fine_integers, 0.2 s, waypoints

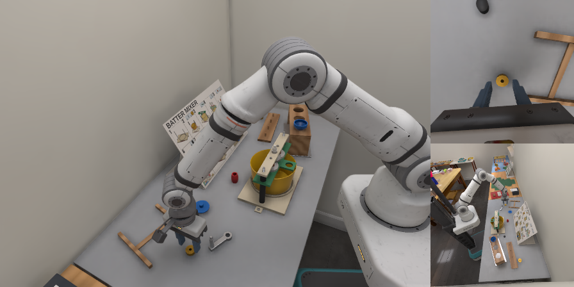R 620 67 43, 0 0 -100, 90 -43 0, 42. Base. Camera 469 514 741, 9 -80 -60, -100 -7 -7
61984,6710,4325,26588,16715,-12,4224,0,0,0

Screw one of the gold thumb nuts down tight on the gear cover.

61999,6712,2898,26589,16716,-5,4224,5,-1,0
